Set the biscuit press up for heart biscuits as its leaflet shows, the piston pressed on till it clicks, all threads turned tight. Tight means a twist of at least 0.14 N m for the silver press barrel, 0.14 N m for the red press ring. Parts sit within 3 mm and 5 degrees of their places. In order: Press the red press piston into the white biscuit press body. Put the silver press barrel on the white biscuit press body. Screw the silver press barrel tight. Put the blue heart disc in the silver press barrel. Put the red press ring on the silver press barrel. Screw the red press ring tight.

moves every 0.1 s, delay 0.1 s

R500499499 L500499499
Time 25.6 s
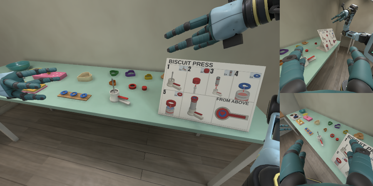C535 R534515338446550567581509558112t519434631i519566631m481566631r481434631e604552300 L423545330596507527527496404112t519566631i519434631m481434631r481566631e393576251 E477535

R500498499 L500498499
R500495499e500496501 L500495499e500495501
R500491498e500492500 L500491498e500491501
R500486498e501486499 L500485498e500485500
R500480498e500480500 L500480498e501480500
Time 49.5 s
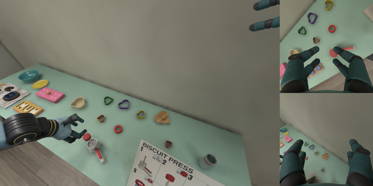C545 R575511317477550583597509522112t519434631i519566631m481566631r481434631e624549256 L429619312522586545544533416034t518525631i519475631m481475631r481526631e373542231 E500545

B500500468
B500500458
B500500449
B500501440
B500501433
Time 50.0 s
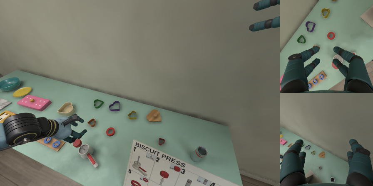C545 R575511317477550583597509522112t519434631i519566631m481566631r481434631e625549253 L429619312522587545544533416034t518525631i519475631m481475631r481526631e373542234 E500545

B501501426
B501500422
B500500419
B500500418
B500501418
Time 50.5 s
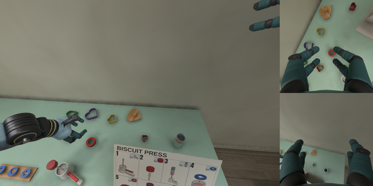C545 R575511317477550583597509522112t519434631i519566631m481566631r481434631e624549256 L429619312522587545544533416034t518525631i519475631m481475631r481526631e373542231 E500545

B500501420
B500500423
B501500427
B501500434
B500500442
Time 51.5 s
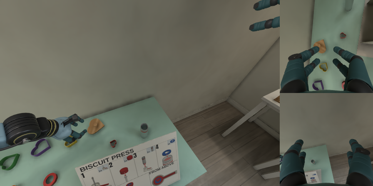C545 R575511317477550583597509522112t519434631i519566631m481566631r481434631e624549256 L429619312522587545544533416034t518525631i519475631m481475631r481526631e373542231 E500545

hold
hold
hold
hold
L513503502500500499500t500513500i500487500m500487500r500512500
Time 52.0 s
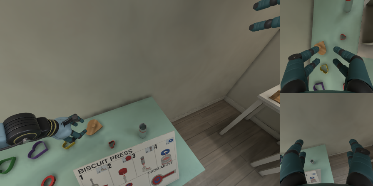C545 R575511317477550583597509522112t519434631i519566631m481566631r481434631e624549256 L429619312522587545544533416034t518525631i519475631m481475631r481526631e373542231 E500545

L528507506499501497500t500514500i500486500m500486500r500513500
L546511510498502494500
L559514514497502491500i500494500r500506500
L567516515496503489500
L571517516496503488500
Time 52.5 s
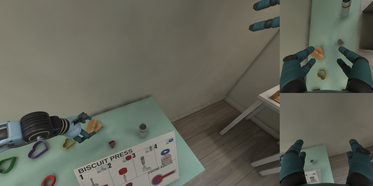C545 R575511318477550583597509522112t519434631i519566631m481566631r481434631e624549256 L442623315528586543544528415061t518539631i519462631m481462631r481538631e373559243 E500545

L573518515495504487500
L573518515495504486500
L573518515495504485500
L573518516496504485500
L573518516496504486500
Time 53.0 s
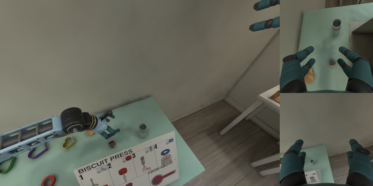C545 R575511317477550583597509522112t519434631i519566631m481566631r481434631e624549256 L468629321543583536544515411062t518539631i519461631m481461631r481539631e381579257 E500545

L572517516497504488500
L564515513497503490500
L552512510498502493500
L534508506
hold
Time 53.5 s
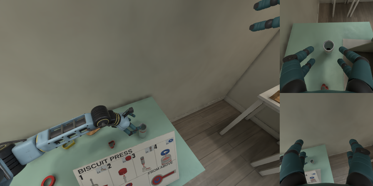C545 R575511317477550583597509522112t519434631i519566631m481566631r481434631e624549255 L494636326556577529541504409062t518539631i519461631m481461631r481539631e398594269 E500545

hold
L501500499501500499500
hold
hold
L503503502497500506500
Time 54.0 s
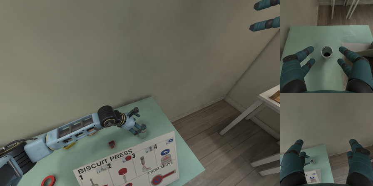C545 R575511317477550583597509522112t519434631i519566631m481566631r481434631e624549255 L499637327558576529541503409062t518539631i519461631m481461631r481539631e402596271 E500545

L507507504493500514500
L512510506488500524500
L514512506485500531500
L514513506483500535500
L513513505482500536500
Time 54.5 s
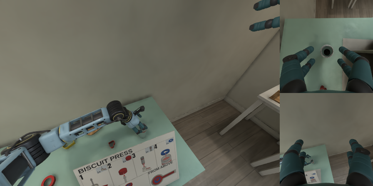C545 R575511317477550583597509522112t519434631i519566631m481566631r481434631e624549256 L501640329542588520540502408062t518539631i519461631m481461631r481539631e412595280 E500545

L511514503484500533500
L507513502487500527500
L504509500492500518500
hold
hold
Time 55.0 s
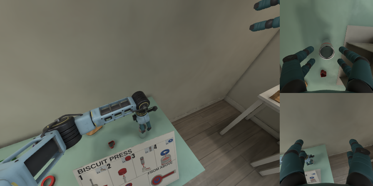C545 R575511317477550583597509522112t519434631i519566631m481566631r481434631e623549255 L504646330504600501540499408062t518539631i519461631m481461631r481539631e435590292 E500545

hold
L499500499
hold
L499501499
L499508499
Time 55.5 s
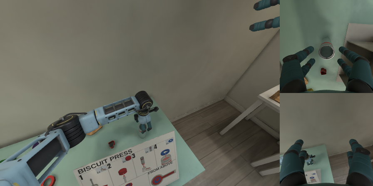C545 R575511317477550583597509522112t519434631i519566631m481566631r481434631e624549255 L504647330500600500540500408062t518539631i519461631m481461631r481539631e438589292 E500545

L499517499501500500500t500495500i500505500m500505500r500495500
L499523498
L499526498t500495500i500505500m500505500r500495500
L499523499t500495500i500505500m500505500r500495500
L499519499t500495500i500505500m500505500r500495500
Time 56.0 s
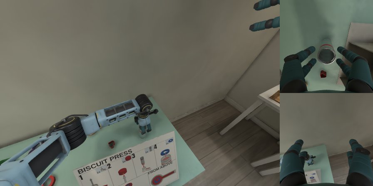C545 R575511317477550583597509522112t519434631i519566631m481566631r481434631e624549255 L504653330500600500540500408053t518534631i519465631m481465631r481535631e438591291 E500545

L499512499t500495500i500505500m500505500r500495500
Lt500496500i500505500m500505500r500495500
Lt500495500i500505500m500505500r500495500
Lt500496500i500505500m500505500r500495500
Lt500496500i500505500m500505500r500495500
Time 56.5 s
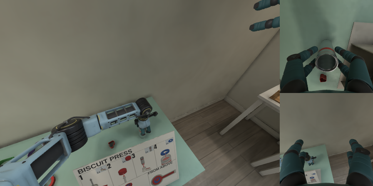C545 R575511317477550583597509522112t519434631i519566631m481566631r481434631e624549255 L504658330500600501540500408038t518526631i519472631m481473631r481527631e439592290 E500545

Lt500496500i500505500m500505500r500495500
Lt500496500i500505500m500505500r500495500
Lt500499500i500501500m500501500r500498500
Lt500491497i500514495m500514495r500485495
Lt500483494i500527489m500527489r500473489
Lt500477491i500534484m500535483r500465483
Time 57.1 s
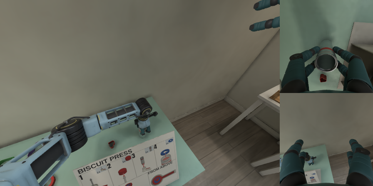C545 R575511317477550583597509522112t519434631i519566631m481566631r481434631e624549255 L504658330500600501540501408029t519522630i519477631m481477631r481523631e439592290 E500545

Lt500479491
hold
hold
Li500532484
L498499499
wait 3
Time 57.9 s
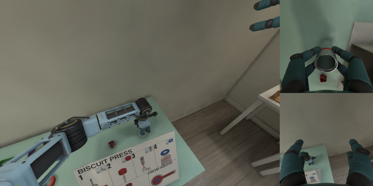C545 R575511317477550583597509522112t519434631i519566631m481566631r481434631e624549255 L504658330500600501540501408026t520521630i519479630m481478630r481522631e439592290 E500545

L498490498500497500500
L495481497500492500500
L487471495500478500500
L477466492500463500500
L469465490500449500500e470505493
L465467488499440500500e470508489
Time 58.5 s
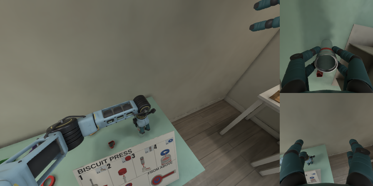C545 R575511317477550583597509522112t519434631i519566631m481566631r481434631e623549255 L500650329500600501561501421026t520521630i519479630m481478630r481522631e432592290 E500545

L464470488499436500500e472510487
L465472488499434501500e475509486
L467475489499433501500e475502490
L468476489499433501500e473495494
L469478490499433501500e471490496
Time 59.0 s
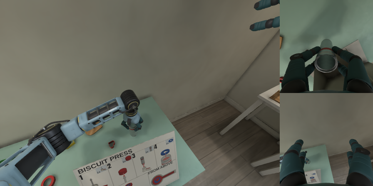C545 R575511317477550583597509522112t519434631i519566631m481566631r481434631e624549255 L489639325501600501599500484026t520521630i519479630m481478630r481522631e423594286 E500545

L469478490500433500500e470484498
L470479490499433500500e470482498
L470480490499432500500e470480498
L470480490499432500500e472482496
L471481490499432501500e472481495
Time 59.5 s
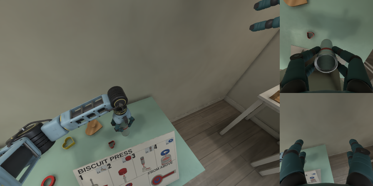C545 R575511317477550583597509522112t519434631i519566631m481566631r481434631e624549255 L478631322501600501575499566026t520521630i519479630m481478630r481522631e411589284 E500545

L471480490499433501500e474484492
L471480489499433500500e474481492
L470480489499433500500t499481493i501532484m501533484r501467483e474483489
L469480489499432500500i501532484m501533484r501467483e475484488
L468480489499432500500i501532484m501533484r501467483e474482486
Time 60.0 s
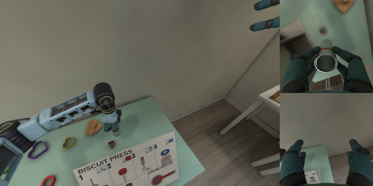C545 R575511317477550583597509522112t519434631i519566631m481566631r481434631e624549255 L467624318500600501496499600026t520521630i519479630m481478630r481522631e401582281 E500545

L467479489499432500500i501532484m501533484r501467483e476483485
L466478489499433500500i501532484m501533484r501467483e475484482
L465477488499433500500i501532484m501533484r501467483
L462475487499434500500i501532484m501533483r501467483
L460474486499436501500i502532484m502533483r502467483
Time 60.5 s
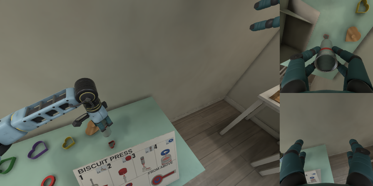C545 R575511317477550583597509522112t519434631i519566631m481566631r481434631e624549256 L455616315500600501420500560026t520521630i519479630m481478630r481522631e391576275 E500545

L461475487499444501500t498481493i502532484m502533483r502467483
L466478488499454501500i502532484m502533484r502467483
L476485492499470500500i502532484m502533484r502467483
Li502532484m502533483r502467483
L494496497500493500500i502532484m502533483r502467483
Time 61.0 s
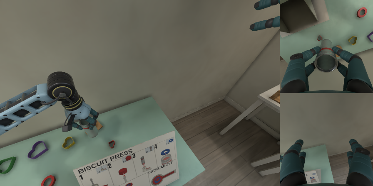C545 R575511317477550583597509522112t519434631i519566631m481566631r481434631e624549256 L441607310500600500400500492027t519521630i519479630m481478630r481522631e382569265 E500545

Li502532484m502533483r502467483
Li502532484m502533483r502467483
Li502532484m502533483r502467483
Li502532484m502533483r502467483
L500500499i502532484m502533483r502467483 B496503507
Li502532484m502533483r502467483 B489508521
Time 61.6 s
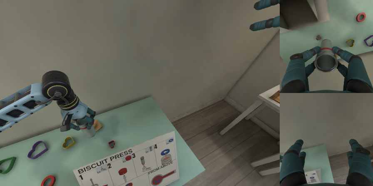C545 R575511317477550583597509522112t519434631i519566631m481566631r481434631e623549256 L440606310500600500401500488027t519521630i519479630m481478630r481522631e381569263 E500545

Li502532484m502533483r502467483 B480514536
Li502532484m502533483r502467483 B473519549
Li502532484m502533484r502467483 B467523560
Li502532484m502533484r502467483 B463526569
Li502532484m502533483r502467483 B459527574
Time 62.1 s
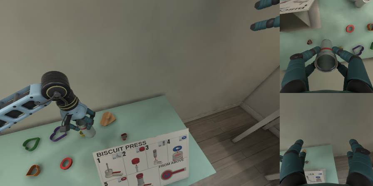C545 R574511316477550583597509522112t519434631i519566631m481566631r481434631e624548255 L439606309500600500401500488027t519521630i519479630m481478630r481522631e380569263 E500545

Li502532484m502533483r502467483 B458528575
Li502532484m502533484r502467483 B460527573
Li502532484m502533484r502467483 B463525568
Li502532484m502533484r502467483 B467522560
Li502532484m502533483r502467483 B474518548
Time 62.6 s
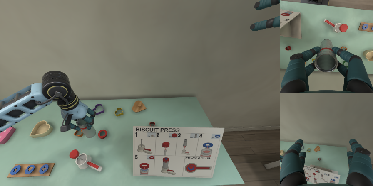C545 R575511317477550583597509522112t519434631i519566631m481566631r481434631e623549257 L440606310500600500401500488027t519521630i519479630m481478630r481522631e380569260 E500545

Li502532484m502533483r502467483 B482513535
Li502532484m502533484r502467483 B489508520
Li502532484m502533484r502467483
Li502532484m502533484r502467483
Li502532484m502533483r502467483
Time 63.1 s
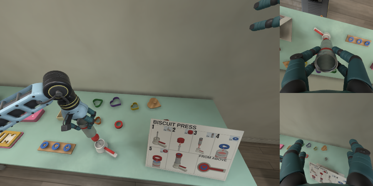C545 R575511318477550584597509522112t519434631i519566631m481566631r481434631e625549257 L440606310500600500401500488027t519521630i519479630m481478630r481522631e382569265 E500545

Li502532484m502533484r502467483
Li502532484m502533484r502467483
Li502532484m502533484r502467483
L499499498i502532484m502533484r502467483
Li502532484m502533484r502467483
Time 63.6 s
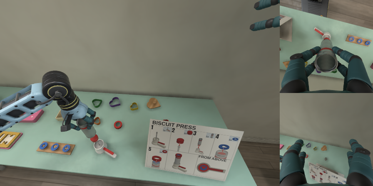C545 R575511317477550583597509522112t519434631i519566631m481566631r481434631e624549256 L440606310500600500401500488027t519521630i519479630m481478630r481522631e381569264 E500545

Li502532484m502533484r502467483
Li502532484m502533484r502467483
Li502532484m502533484r502467483
Li502532484m502533484r502467483
Li502532484m502533484r502467483
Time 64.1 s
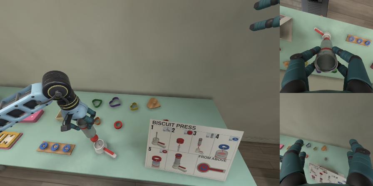C545 R575511317477550583597509522112t519434631i519566631m481566631r481434631e624549256 L440606310500600500401500488027t519521630i519479630m481478630r481522631e381569264 E500545

Li502532484m502533484r502467483
L500506499i502532484m502533484r502467483
L499520499i502532484m502533484r502467483
L498530498i502532484m502533484r502467483
L498532498i502532484m502533484r502467483
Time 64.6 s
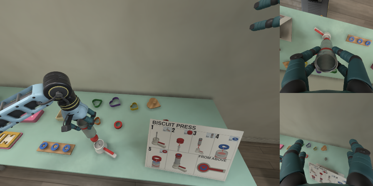C545 R575511317477550583597509522112t519434631i519566631m481566631r481434631e624549256 L440608310500600500401500488027t519521630i519479630m481478630r481522631e381570264 E500545

L498528498i502532484m502533484r502467483
L499521498i502532484m502533484r502467483
L500514498i502532484m502533484r502467483
L500508499i502532484m502533483r502467483
Li502532484m502533483r502467483
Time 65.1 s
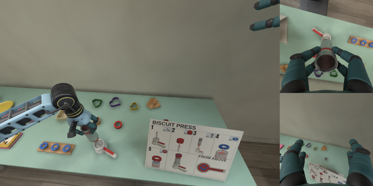C545 R575511317477550583597509522112t519434631i519566631m481566631r481434631e624549256 L439619310500600500401500488027t519521630i519479630m481478630r481522631e381572261 E500545

Li502532484m502533484r502467483
Li502532484m502533484r502467483
Li502532484m502533483r502467483
Li502532484m502533483r502467483
L499505498i502532484m502533483r502467483
L499516498i502532484m502533484r502467483
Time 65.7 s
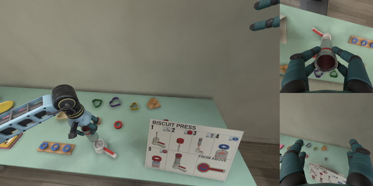C545 R575511317477550583597509522112t519434631i519566631m481566631r481434631e624549256 L439620310500600500401500488027t519521630i519479630m481478630r481522631e381572261 E500545

L499527498i502532484m502533484r502467483
L500534499i502532484m502533484r502467483
L500538499i502532484m502533483r502467483
L500539499i502532484m502533484r502467483
L500538498i502532484m502533483r502467483
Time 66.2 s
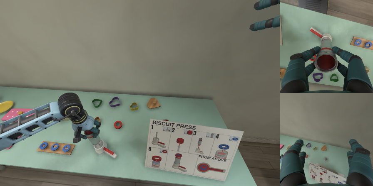C545 R575511317477550583597509522112t519434631i519566631m481566631r481434631e624549256 L439631310500600500401500488027t519521630i519479630m481478630r481522631e381575260 E500545

L500534498i502532484m502533483r502467483
L500529498i502532484m502533483r502467483
L499522499i502532484m502533483r502467483
L499516499i502532484m502533483r502467483
Li502532484m502533483r502467483
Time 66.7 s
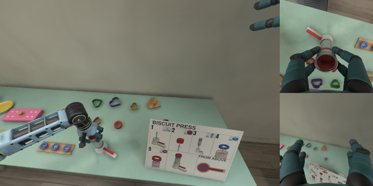C545 R575511317477550583597509522112t519434631i519566631m481566631r481434631e624549256 L439643310500600500401500488027t519521630i519479630m481478630r481522631e382579259 E500545

Li502532484m502533484r502467483
Li502532484m502533484r502467483
Li502532484m502533484r502467483
Li502532484m502533484r502467483
Li502532484m502533484r502467483
L500502499500511500500t499479492i502534482m502535482r502465481
L500503499500533500500i502535482m502536481r502465481
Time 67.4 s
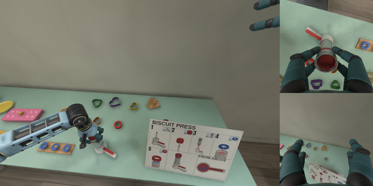C545 R575511317477550583597509522112t519434631i519566631m481566631r481434631e624549256 L439644310500600500401500490027t519521630i519479630m481478630r481522631e382579259 E500545

L499504499500554500500i502535482m502536481r502464481
L499505499500569500500i502534482m502536481r502464481
L499505499500576500500i502534481m502535481r502464480
L499505500500579500500i502534481m502535481r502464480
L499505500500580500500i502534482m502535481r502464480
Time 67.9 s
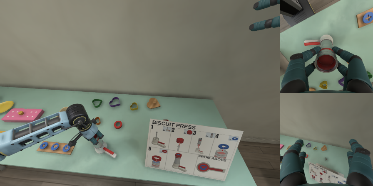C545 R575511317477550583597509522112t519434631i519566631m481566631r481434631e624549256 L439644310500600500419500558026t519521630i519479630m481478630r481522631e382578260 E500545

L499505500500581500500i502534482m502535481r502464480e499493505
L499505500500581500500i502534482m502535481r502464480
L499505500500581500500i502534482m502535481r502464480
L499505500500580500500i502534482m502535481r502464480
L499505500500580500500i502534482m502535481r502464480
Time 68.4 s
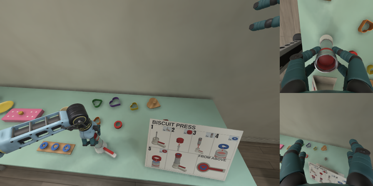C545 R575511318477550583597509522112t519434631i519566631m481566631r481434631e624549257 L439644311500600500511500599026t519521630i519479630m481478630r481521631e382576262 E500545

L499505500500580500500i502534482m502535481r502464480
L499505500500580500500i502534482m502535481r502464480
L499505500500581500500i502534482m502535481r502464480
L499505500500581500500i502534482m502535481r502464480
L499505500500581500500i502534482m502535481r502464480
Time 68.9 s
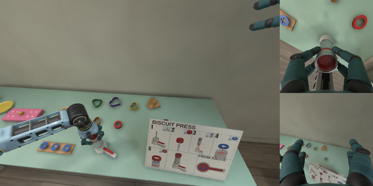C545 R575511318477550583597509522112t519434631i519566631m481566631r481434631e624549257 L439645311500600500592500540026t519521630i519479630m481478630r481521631e381574263 E500545

L500505500500580500500i502534482m502535481r502464480
L500505500500580500500i502534482m502535481r502464480
L500505500500580500500i502534482m502535481r502464480e500494504
L500505500500580500500i502534482m502535481r502464480
L500505500499581500500i502534482m502535481r502464480
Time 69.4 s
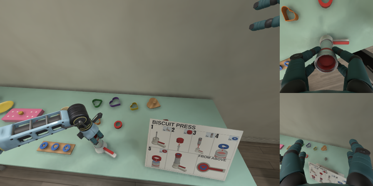C545 R575511318477550584597509522112t519434631i519566631m481566631r481434631e624549257 L439645311500600501580501440026t519521630i519479630m481478630r481522631e382573264 E500545

L500505500499581500500i502534482m502535481r502464480
L500505500499581500500i502534482m502535481r502464480
L499505499500580499500i502534482m502535481r502464480
L499505499500580499500i502534482m502535481r502464480
L499504499500570500500t499488496i501520492m501521492r502478491
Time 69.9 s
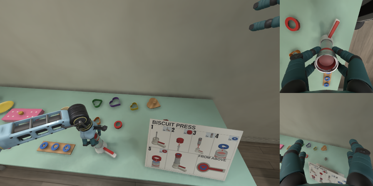C545 R575511318477550584597509522112t519434631i519566631m481566631r481434631e624549257 L439645311500600500486500401026t519521630i519479630m481478630r481522631e381571265 E500545

L500500499500548500500t500499500i500502500m500502500r500498500
L499499500t500502500i500498500m500498500r500502500
L499498500t500503500i500496500m500496500r500503500
Lt500504500i500496500m500495500r500504500
hold
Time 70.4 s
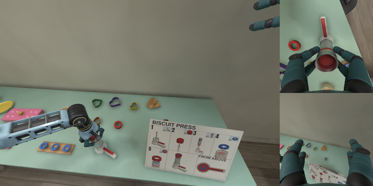C545 R575511317477550583597509522112t519434631i519566631m481566631r481434631e624549256 L439645310500600500439500421033t519525630i519476630m481475630r481526631e381570264 E500545

Lm500498500
Li500498500
Lt500501500i500498500m500499500r500502500
Lt500502500i500497500
Lt500502501i500498501m500498501
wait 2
L500501499
hold
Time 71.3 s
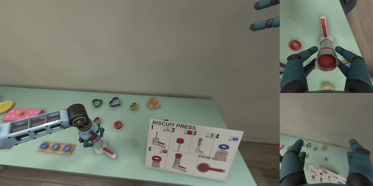C545 R575511317477550583597509522112t519434631i519566631m481566631r481434631e624549256 L439644310500600500439500421043t519529631i519471631m481470631r481529631e381569264 E500545

hold
hold
hold
L500500499500477500500
L500500499500453500500
L500500499500433500500
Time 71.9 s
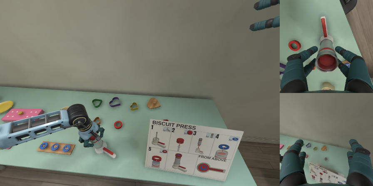C545 R575511317477550583597509522112t519434631i519566631m481566631r481434631e624549256 L439645310500600500447500415043t519529631i519471631m481470631r481529631e381570264 E500545

L499499499500425500500
L499499499500422500500e500502499
L500499499500421500500
L500500499500420500500
L500500499500420500500
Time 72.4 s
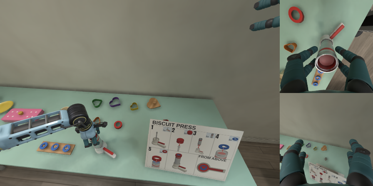C545 R575511317477550583597509522112t519434631i519566631m481566631r481434631e624549256 L439645310500600500541500409042t519529631i519471631m481470631r481529631e382571263 E500545

L500500499500420500500
L500500499500420500500
L500500498500420500500
L499500499500420501500
L499499499500421501500
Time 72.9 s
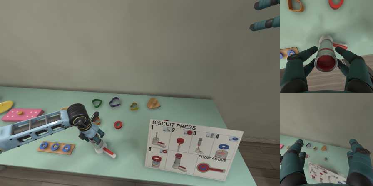C545 R575511317477550583597509522112t519434631i519566631m481566631r481434631e624549256 L439645310500600500598500481042t519529631i519471631m481470631r481529631e382573263 E500545

L500500499500421501500e501502501
L500499499501421500500
L500500499501420500500
L500500499500420500500
L500500499500420500500
